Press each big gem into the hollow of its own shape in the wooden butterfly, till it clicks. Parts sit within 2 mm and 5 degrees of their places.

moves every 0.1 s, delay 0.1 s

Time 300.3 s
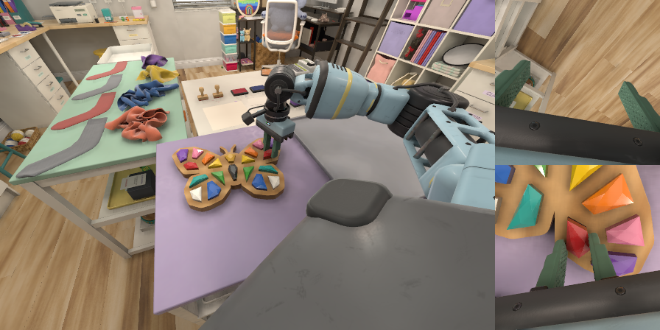C546 R520601362498600497441501581028e594550338 L394538224500600501427500432110e405493148 E457546

R501503498
R501503499
R501505501
R501507501
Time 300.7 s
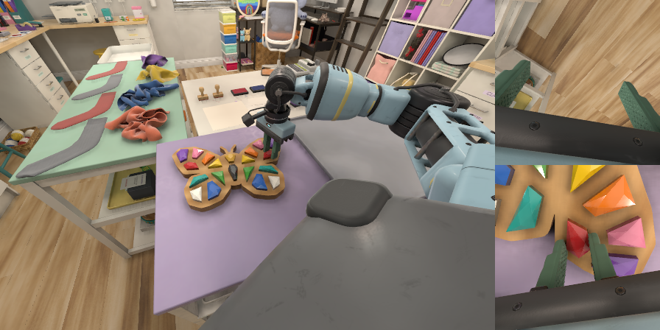C546 R520602362497600497441500581028e595550338 L394538224500600501427500432110e405493148 E457546

R500509501
R500511501
R500513500
hold
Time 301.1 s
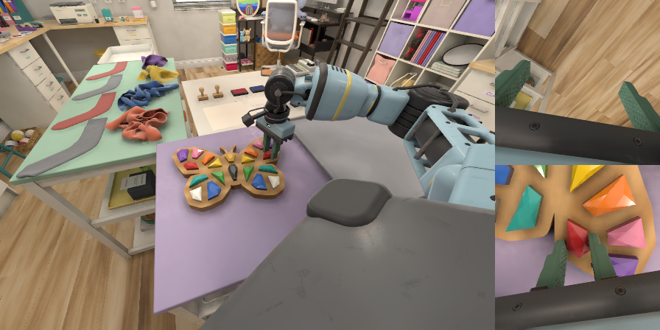C546 R520602362497600497441500581028e594551338 L394538224500600501427500432110e405493149 E457546

R500512500
R500508500
R500504500
R500501500
R500499500
